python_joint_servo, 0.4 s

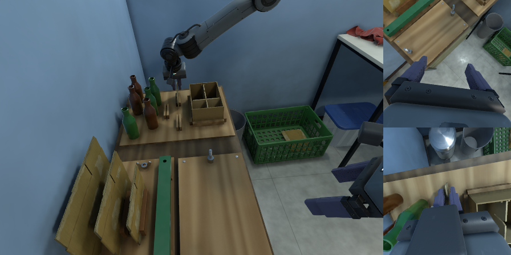R joints 12 14 21 49 24 -66 75, 368 -571 62, -16 -27 -95, -87 50 0, 16. L joints 44 47 -78 91 -43 -3 -148, 445 144 214, 10 -55 -83, -99 -10 -5, 94. Torso joints 726. Base. Camera 759 192 593, -37 -63 -68, -83 56 -7
right.servo_j([0.218, 0.247, 0.361, 0.852, 0.413, -1.151, 1.306])
right.gripper.move(0.016)
left.servo_j([0.776, 0.824, -1.356, 1.589, -0.751, -0.056, -2.583])
left.gripper.move(0.094)
torso.move(0.726)
base.move(0.000, 0.000, 0.000)

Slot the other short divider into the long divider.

right.servo_j([0.216, 0.246, 0.362, 0.854, 0.413, -1.150, 1.306])
right.gripper.move(0.000)
